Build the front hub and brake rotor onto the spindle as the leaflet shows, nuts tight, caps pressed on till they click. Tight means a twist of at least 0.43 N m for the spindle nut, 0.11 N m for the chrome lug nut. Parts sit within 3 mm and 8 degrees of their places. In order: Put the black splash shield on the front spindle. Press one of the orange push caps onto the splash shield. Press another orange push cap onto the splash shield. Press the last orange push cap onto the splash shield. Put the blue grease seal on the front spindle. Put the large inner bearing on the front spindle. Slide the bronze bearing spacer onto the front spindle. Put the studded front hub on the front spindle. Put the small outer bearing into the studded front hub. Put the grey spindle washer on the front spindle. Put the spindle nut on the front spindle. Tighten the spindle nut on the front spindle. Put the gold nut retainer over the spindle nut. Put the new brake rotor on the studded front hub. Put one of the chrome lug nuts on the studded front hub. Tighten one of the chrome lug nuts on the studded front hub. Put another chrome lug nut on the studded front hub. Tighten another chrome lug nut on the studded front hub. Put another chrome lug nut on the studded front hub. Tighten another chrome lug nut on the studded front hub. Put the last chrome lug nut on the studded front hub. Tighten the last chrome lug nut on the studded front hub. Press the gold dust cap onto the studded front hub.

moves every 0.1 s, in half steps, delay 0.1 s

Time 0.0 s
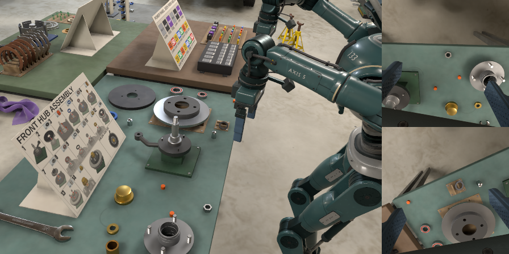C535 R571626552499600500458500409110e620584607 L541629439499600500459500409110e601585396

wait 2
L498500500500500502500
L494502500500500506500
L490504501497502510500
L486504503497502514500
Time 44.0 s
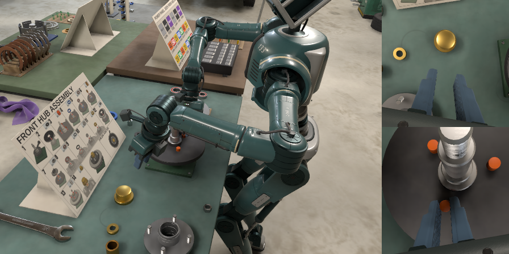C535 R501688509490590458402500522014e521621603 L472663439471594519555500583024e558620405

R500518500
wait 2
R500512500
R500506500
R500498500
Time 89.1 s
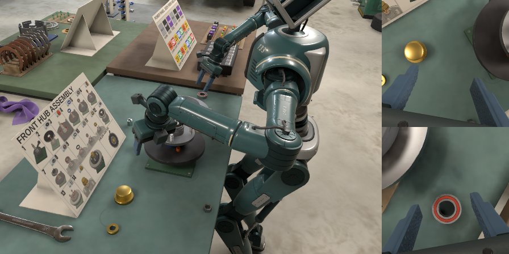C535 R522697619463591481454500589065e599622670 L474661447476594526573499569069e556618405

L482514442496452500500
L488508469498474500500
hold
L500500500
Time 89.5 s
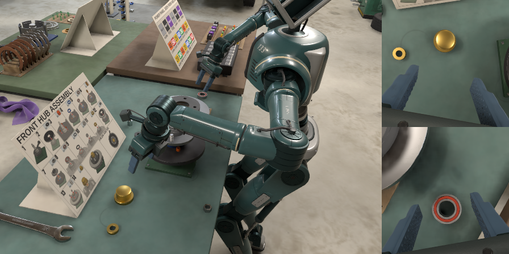C535 R522697618463591481454500589065e599622670 L471663439471594519555500584069e558618405

hold
R502504500
R504522498
R508540497498500500500
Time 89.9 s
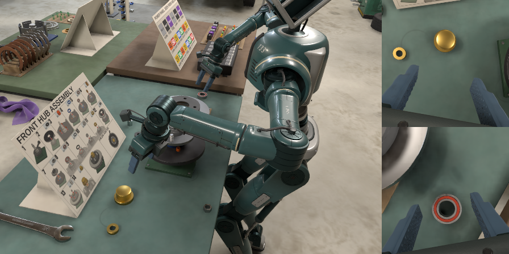C535 R522698618462591481454499589065e599622670 L472663439471594519555500584069e558618405

R506544498
R504538500e482504499
R502522500e484498499
Re496498500
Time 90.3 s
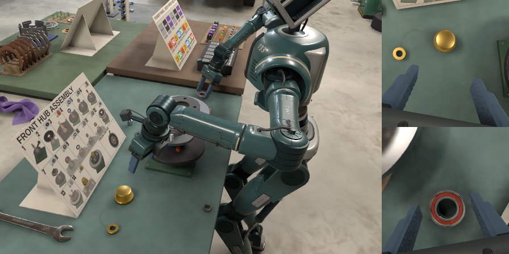C535 R523707618463591480454500589065e596623670 L472663439471594519555500583069e558618405

hold
R500500500500500500471
hold
hold
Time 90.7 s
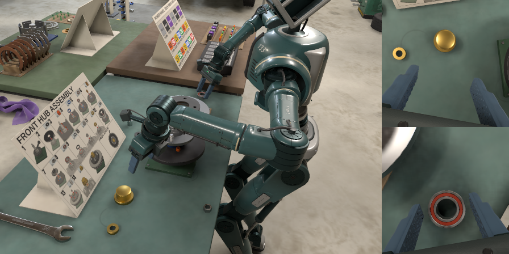C535 R523707618462591481454500589053e596623670 L472663439472594519555500583069e558618405

hold
hold
hold
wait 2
R500480496
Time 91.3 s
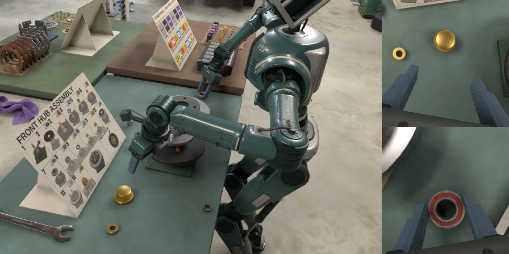C535 R523707618462591481454500589047e596623670 L472663439471594519555500583069e558618405

R499458490
R490446469500494500500
R484446445500488500500
R478448418500484500500
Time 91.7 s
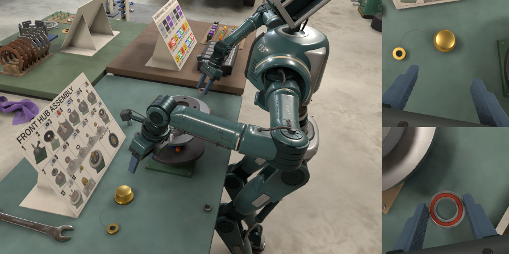C535 R521697612463591479451500587047e593621670 L472663439471594519555500583069e558618405

R475452404500484500500e407482487
R474454398500484500500e391476480 Le498506498
R474454396500482502500e390476467
R476456398500482500500e395476460
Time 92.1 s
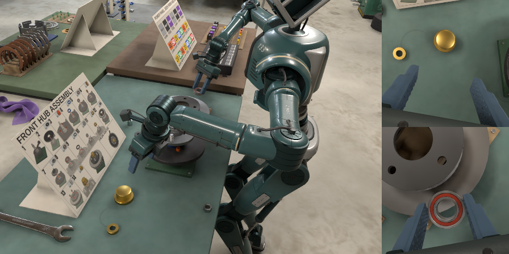C535 R516687590466591475440500580047e572617666 L472663439471594519555500583069e558619405

R474456398498482500500e398474450
R474458396498482500500e400474440
R474458394500482502500e405474432
R474460396500482502500e414474425
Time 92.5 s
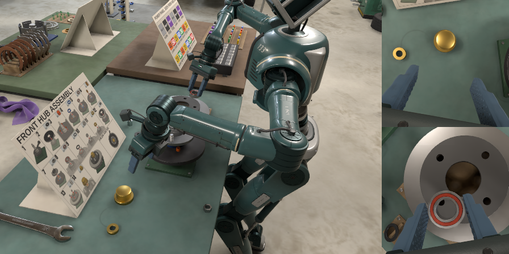C535 R511679571470591471431500573047e555613657 L472663439471594519555500583069e558619405

R474462398498482500500
R474460396498482500500
R474458394498482500500
R476460396500482502500
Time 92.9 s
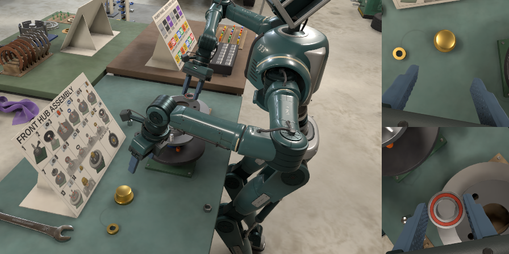C535 R505671549474591467422500563047e538608640 L472663439472594519555500583069e558619405

R474462396500482502500e453480410
R474462398500484500500
R474460396498484500500
R474460396498482502500
